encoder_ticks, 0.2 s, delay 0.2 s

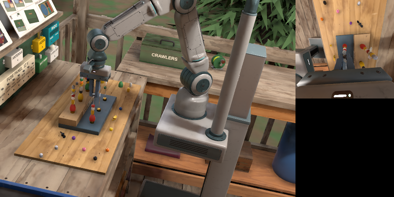R joints -38 17 -2 108 1 56 119, 430 268 170, 0 0 -100, 99 10 0, 11. Torso joints 518. Base. Camera -1 1448 865, 16 -86 -48, -96 -25 14
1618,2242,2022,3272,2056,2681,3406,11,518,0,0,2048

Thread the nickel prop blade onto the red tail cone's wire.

1618,2252,2022,3283,2057,2660,3405,0,518,0,0,2048
